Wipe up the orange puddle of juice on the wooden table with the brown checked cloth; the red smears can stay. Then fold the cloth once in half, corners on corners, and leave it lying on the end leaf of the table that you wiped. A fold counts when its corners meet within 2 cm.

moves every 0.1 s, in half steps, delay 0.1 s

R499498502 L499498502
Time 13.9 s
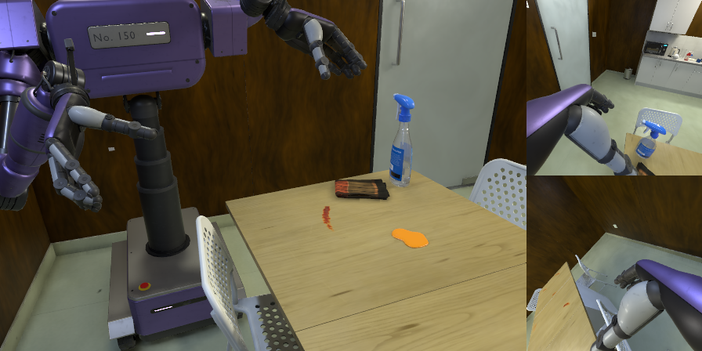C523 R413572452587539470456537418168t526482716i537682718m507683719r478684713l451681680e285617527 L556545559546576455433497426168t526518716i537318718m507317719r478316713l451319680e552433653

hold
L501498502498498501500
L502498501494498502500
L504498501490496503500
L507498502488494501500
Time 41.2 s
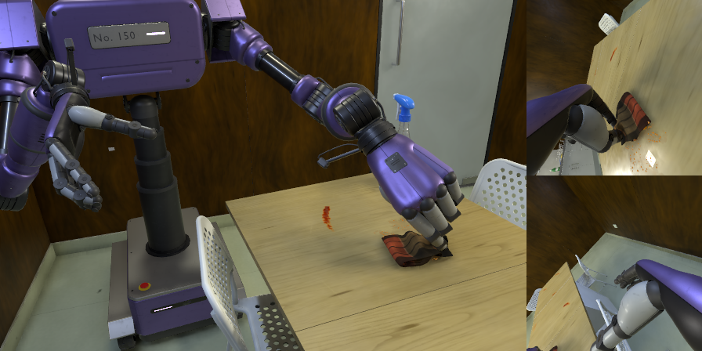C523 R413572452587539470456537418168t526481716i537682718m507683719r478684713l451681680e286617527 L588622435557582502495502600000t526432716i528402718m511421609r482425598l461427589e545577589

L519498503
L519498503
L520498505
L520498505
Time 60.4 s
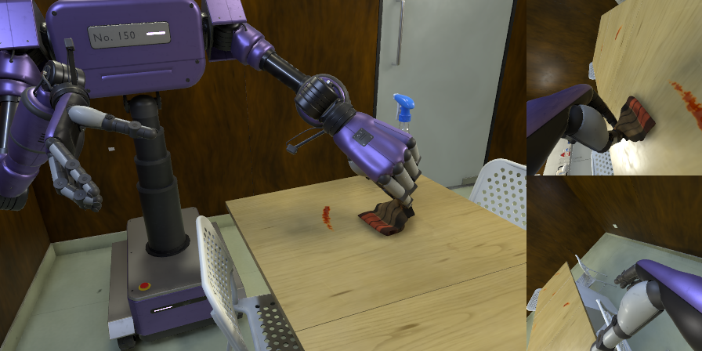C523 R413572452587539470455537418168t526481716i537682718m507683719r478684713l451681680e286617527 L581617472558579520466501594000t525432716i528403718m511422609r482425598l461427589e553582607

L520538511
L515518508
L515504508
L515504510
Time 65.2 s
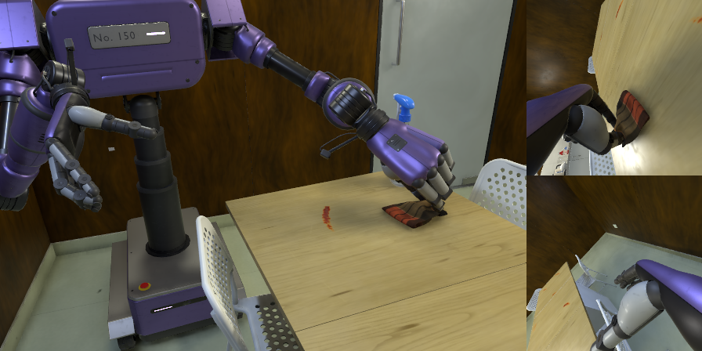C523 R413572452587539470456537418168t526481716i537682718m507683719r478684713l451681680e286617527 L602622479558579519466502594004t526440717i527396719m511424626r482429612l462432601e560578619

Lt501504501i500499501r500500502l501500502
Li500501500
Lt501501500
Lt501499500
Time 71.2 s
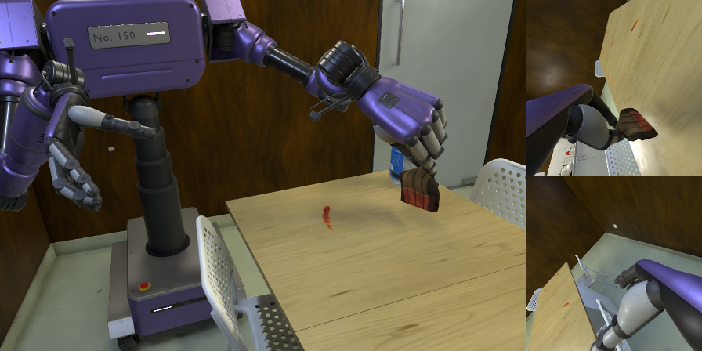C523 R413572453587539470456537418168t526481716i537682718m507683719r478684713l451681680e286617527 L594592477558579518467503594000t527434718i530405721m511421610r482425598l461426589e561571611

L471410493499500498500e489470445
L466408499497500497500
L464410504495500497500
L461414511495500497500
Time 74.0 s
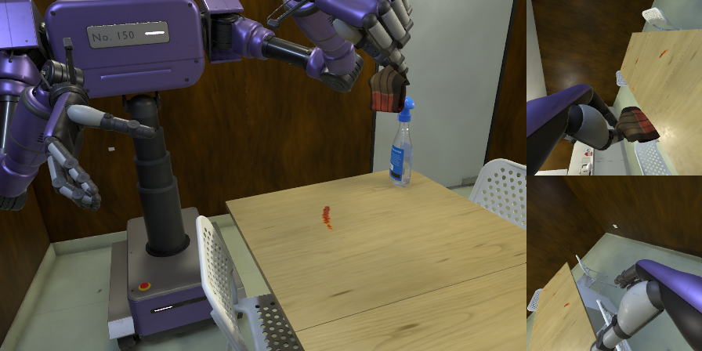C523 R412571453587539470456537418168t526481716i537682718m507683719r478684713l451681680e286617527 L572536481563577509469514594000t527433718i530405721m511421610r482425598l461426589e561550592

L507518502e498506499
L493362504e491434442
L487362506
L495524504
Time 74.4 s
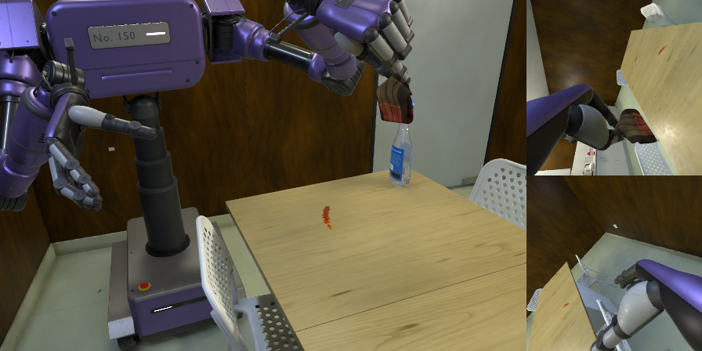C523 R413571453587539470456537418168t526481716i537682718m507683719r478684713l451681680e286617527 L573532481566575509470516594000t527433718i530405721m511421610r482425598l461426589e562552595

L508664498
L508610500
L497442503
L489328505e489414430
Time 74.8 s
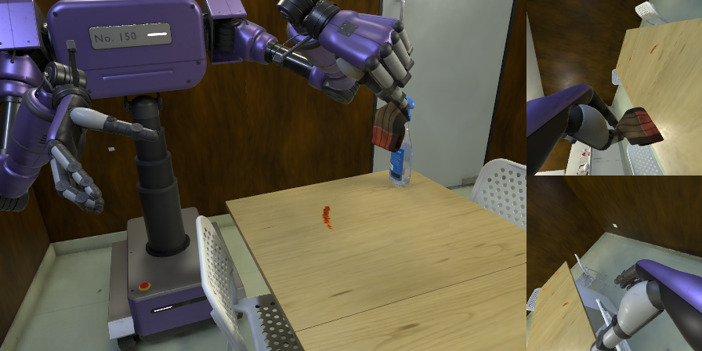C523 R414573452587540471455537419168t526481716i537682718m507683719r478684713l451681680e286618527 L575550480565575510469514594000t527433718i530405721m511421610r482425598l461426589e561560599

L491420505
L502574501
L508620500
L505558503
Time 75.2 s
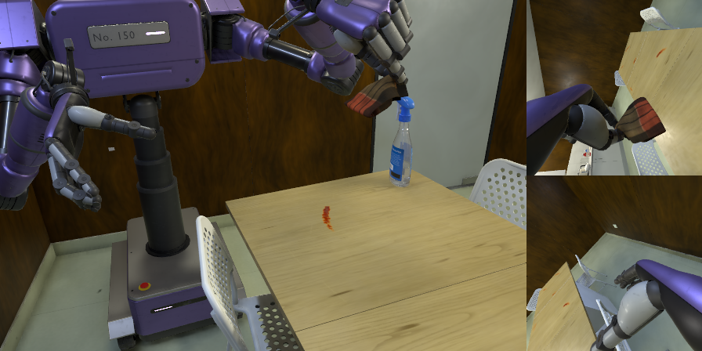C523 R414573452587540471455537419168t526481716i537682718m507683719r478684713l451681680e286618527 L574546480564576510469514594000t527433718i530405721m511421610r482425598l461426589e561556597

hold
hold
L501506502
hold
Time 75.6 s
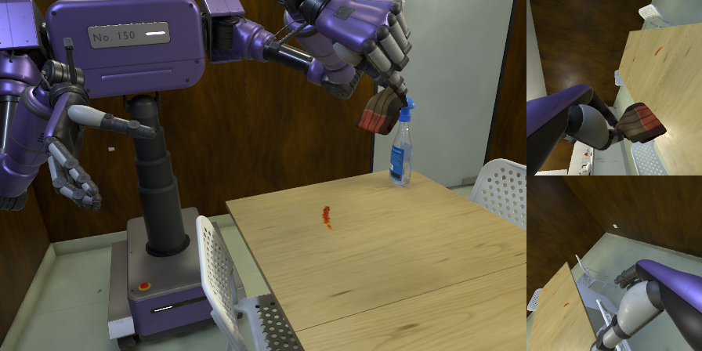C523 R413572453587539470456537418168t526481716i537682718m507683719r478684713l451681680e286617527 L573545481565575509470515594000t527433718i530405721m511421610r482425598l461426589e561556597

hold
L497494503
hold
hold
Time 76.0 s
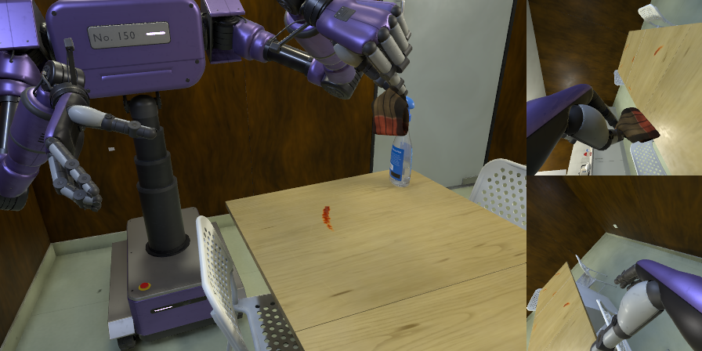C523 R413572453587539470456537418168t526481716i537682718m507683719r478684713l451681680e286617527 L573545481565576509470514594000t527433718i530405721m511421610r482425598l461426589e561556597

hold
hold
hold
hold
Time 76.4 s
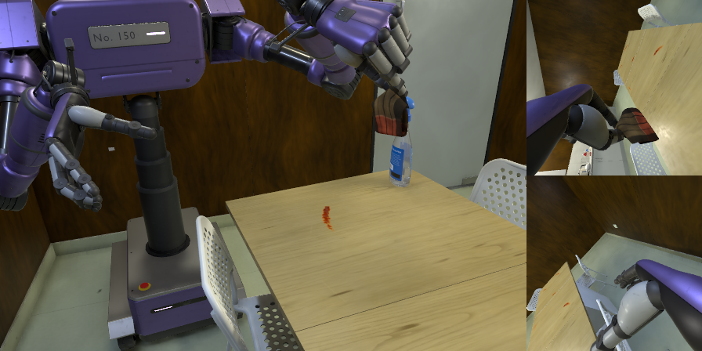C523 R413572453587539470456537418168t526481716i537682718m507683719r478684713l451681680e286617527 L573545480565576509470514594000t527433718i530405721m511421610r482425598l461426589e561556597

hold
hold
hold
hold
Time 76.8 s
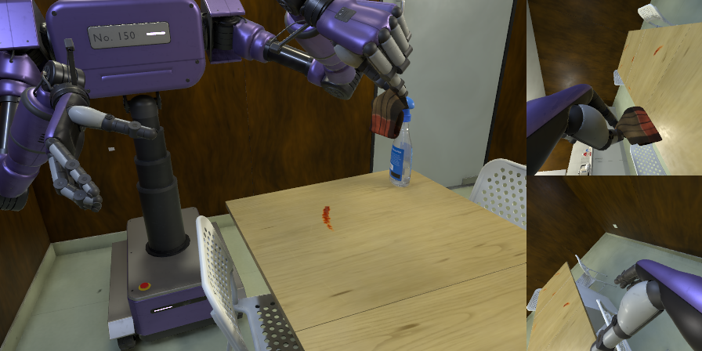C523 R413572452587539470456537418168t526481716i537682718m507683719r478684713l451681680e286617527 L573545480565576509469514594000t527433718i530405721m511421610r482425598l461426589e561556597

hold
hold
hold
hold
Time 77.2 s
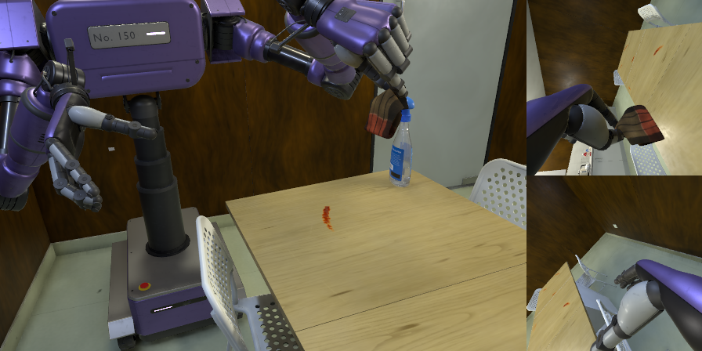C523 R413572452587539470456537418168t526481716i537682718m507683719r478684713l451681680e286617527 L573545480565576509469514594000t527433718i530405721m511421610r482425598l461426589e561556597

hold
hold
hold
hold
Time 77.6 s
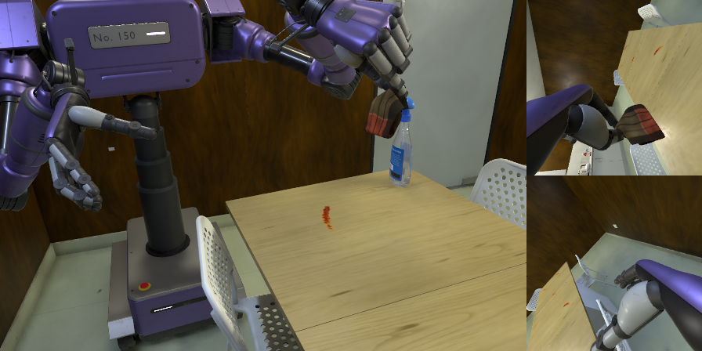C523 R413572452587539470456537418168t526481716i537682718m507683719r478684713l451681680e286617527 L573545480565576509469514594000t527433718i530405721m511421610r482425598l461426589e561556597

hold
hold
hold
hold
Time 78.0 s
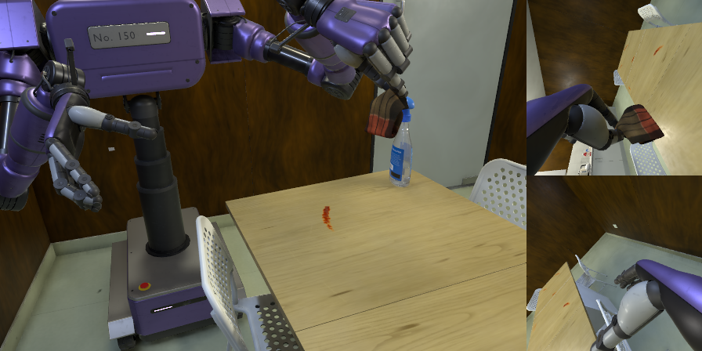C523 R413572452587539470456537418168t526481716i537682718m507683719r478684713l451681680e286617527 L573545480565576509469514594000t527433718i530405721m511421610r482425598l461426589e561556597

hold
hold
hold
hold
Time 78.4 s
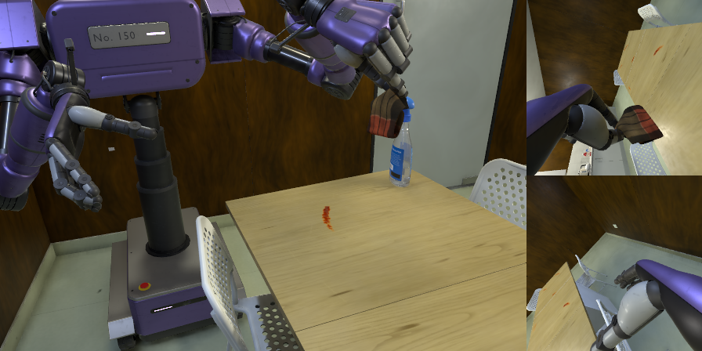C523 R413572452587539470456537418168t526481716i537682718m507683719r478684713l451681680e286617527 L573545480565576509469514594000t527433718i530405721m511421610r482425598l461426589e561556597

hold
hold
hold
hold
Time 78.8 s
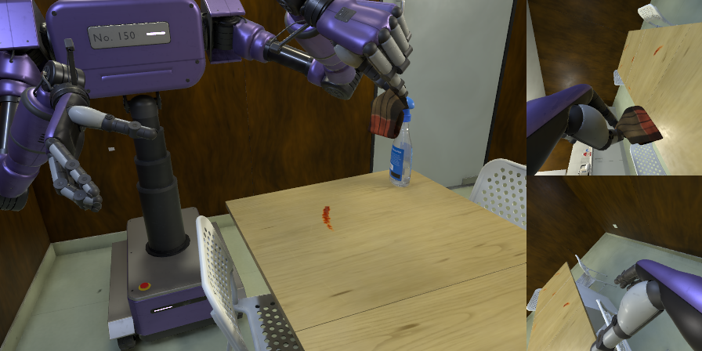C523 R413572452587539470456537418168t526481716i537682718m507683719r478684713l451681680e286617527 L573545480565576509469514594000t527433718i530405721m511421610r482425598l461426589e561556597

hold
hold
L492490500
L451450486
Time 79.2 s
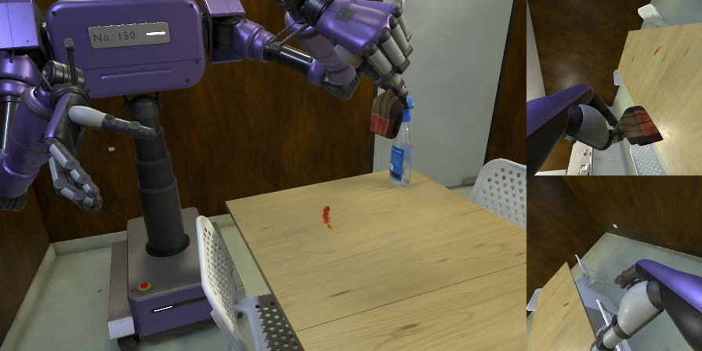C523 R413572452587539470456537418168t526481716i537682718m507683719r478684713l451681680e286617527 L573545480565576509469514594000t527433718i530405721m511421610r482425598l461426589e561556596

L421422478
L476486494
L566590523e525546568
L630658543e547570628
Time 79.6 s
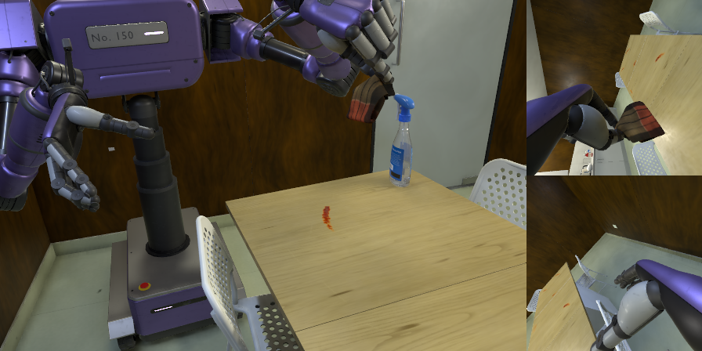C523 R412572452587539470456537419168t526481716i537682718m507683719r478684713l451681680e286617527 L565540478565575510469514594000t527433718i530405721m511421610r482425598l461426589e557552588

L571584526
L457444493
L381348466
L397372470
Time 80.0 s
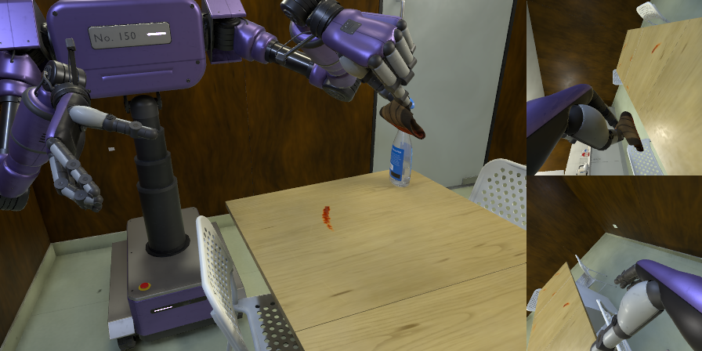C523 R413572452587539470455537419168t526481716i537682718m507683719r478684713l451681680e286617527 L573547480564576508470515594000t527433718i530405721m511421610r482425598l461426589e563559601

L498500501
L589610530e531554583
L624650543e544570625
L546552518
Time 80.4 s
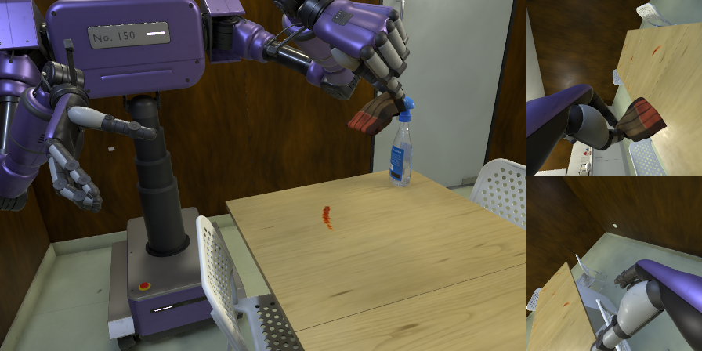C523 R414572453587539471456537418168t526481716i537682718m507683719r478684713l451681680e285617528 L576551481565576511469513594000t527433718i530405721m511421610r482425598l461426589e561557596

L438424486
L376342463
L413386476
L516502506
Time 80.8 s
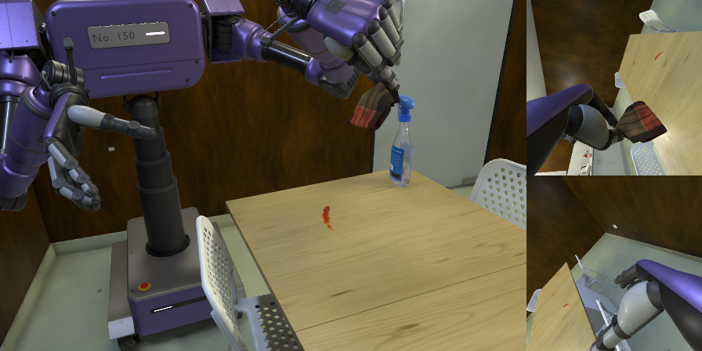C523 R413572452587539470456537418168t526481716i537682718m507683719r478684713l451681680e286617527 L564537477565576508470516594000t527433718i530405721m511421610r482425598l461426589e559555592

L575574525e527536561
L560558521e520530551
hold
hold
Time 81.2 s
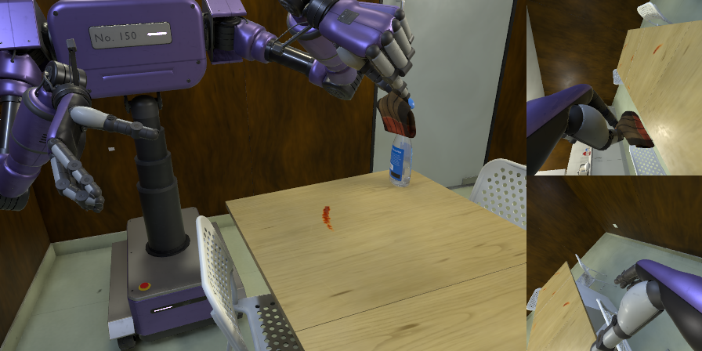C523 R414572452587539470455537418168t526481716i537682718m507683719r478684713l451681680e286618527 L574546480564576510469514594000t527433718i530405721m511421610r482425598l461426589e562556597

hold
hold
hold
L492500502
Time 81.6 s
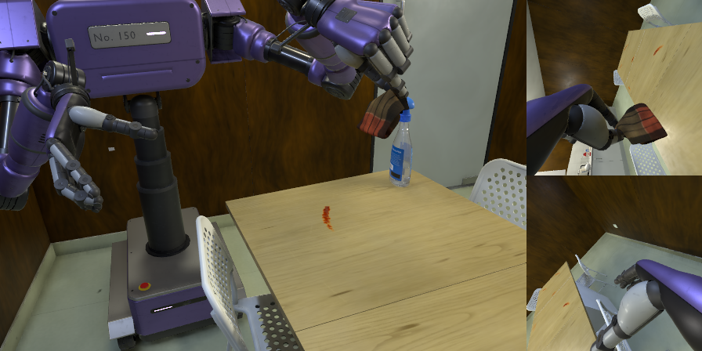C523 R414572452587539470455537418168t526481716i537682718m507683719r478684713l451681680e286617528 L573546480564576509470514594000t527433718i530405721m511421610r482425598l461426589e561556597

L469526494501500502500
L444558484503500503500
L432576477505500503500
L435578480506500500500
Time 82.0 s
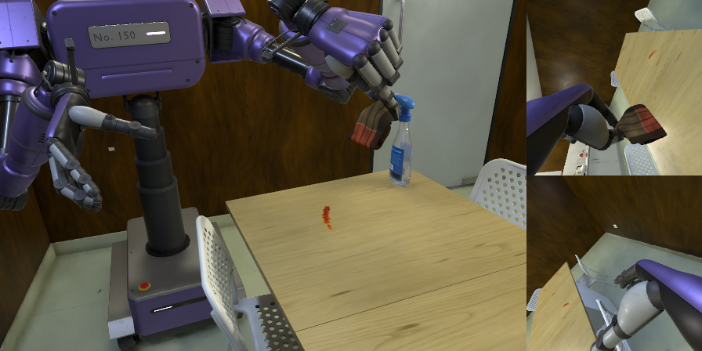C523 R413572452587539470455537419168t526481716i537682718m507683719r478684713l451681680e286617528 L565554478563577510469513594000t527433718i530405721m511421610r482425598l461426589e559559595

L446582484507500502500
L455588487505502505500e469540486
L464592489505502505500e476540494
L474596495506502507500e475542501
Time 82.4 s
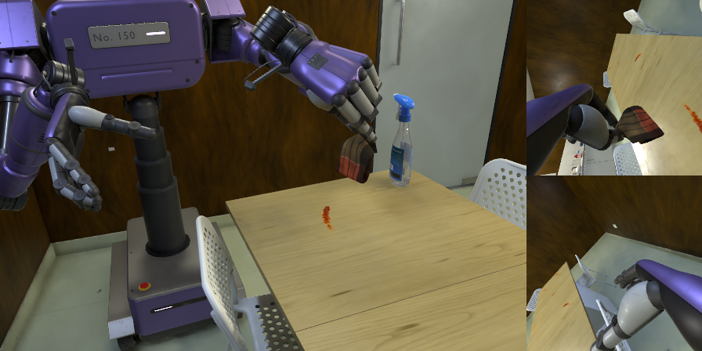C523 R413572452587539470455537419168t526481716i537682718m507683719r478684713l451681680e286617527 L554572474561578514469508595000t527433718i530405721m511421610r482425598l461426589e552568591

L482596496506502507500e477544508
L494598500504502507500e483542515
L512596505e493540527
L530590512501502504500e502534537
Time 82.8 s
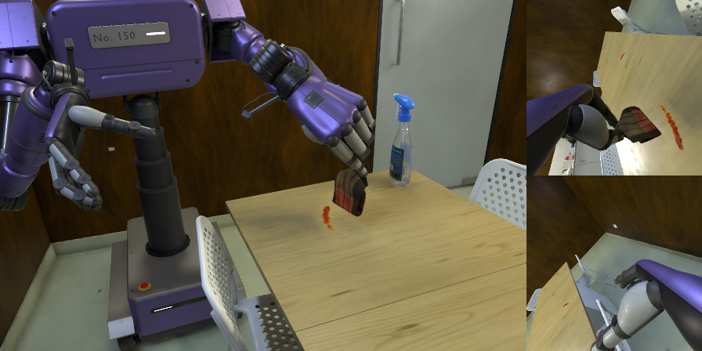C523 R413572452587539470455537418168t526481716i537682718m507683719r478684713l451681680e286617527 L551594473558579517469502595000t527433718i530405721m511421610r482425598l461426589e549576594

L548580518e509528547
L556572522e512522551
L551562519e510518545
L537554515e505516532
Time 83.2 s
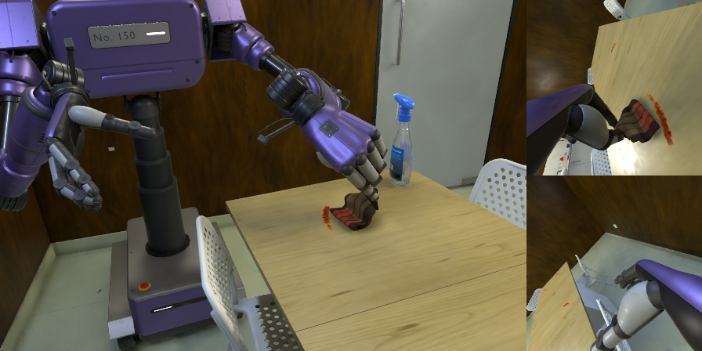C523 R413572452587539470456537418168t526481716i537682718m507683719r478684713l451681680e286617527 L561612477558580518469500595000t527433718i530405721m511421610r482425598l461426589e551582604

L526542512e501514518
L517532510e497512511
L510516506496500499500e494508500
hold
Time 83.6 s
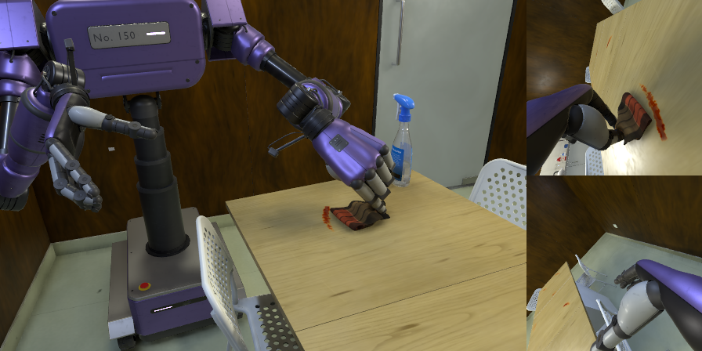C523 R413572452587539470456537418168t526481716i537682718m507683719r478684713l451681680e286617527 L566621478557580518469501595000t527433718i530405721m511421610r482425598l461426589e553584611

hold
L501498502500500500500
Lt503464486i506539483r500499500
Lt502474490i504527489m500501504r500501503l501501503
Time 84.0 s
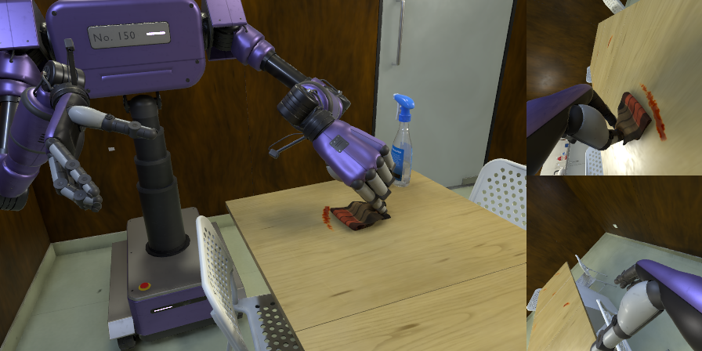C523 R413572452587539470456537418168t526481716i537682718m507683719r478684713l451681680e286617527 L566621478558580517469502595000t527433718i530405721m511421610r482425598l461426589e554584612

Lt500494497i500505496m500502512r500503511l502504508
Lt500508499i498485500m500500512r500503509l502506510
Lt499511500i497488499m500500511r500503513l501503510
Lt499512501i498489499m500500504l500501507
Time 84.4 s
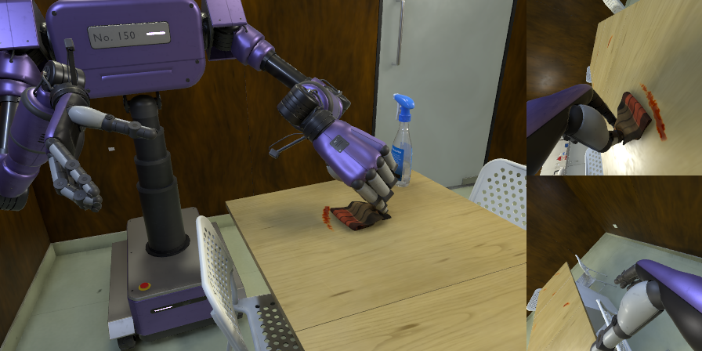C523 R413572452587539470456537418168t526481716i537682718m507683719r478684713l451681680e286617527 L566621478557580517469502595000t527437717i528398720m511422622r483428608l463432598e554584612

Lt500506501i499497499m499500504r500502505
Lt500501500i499500500m499500503r500500502l501500502
Lm500500503l501500501
Li500501500m500501503
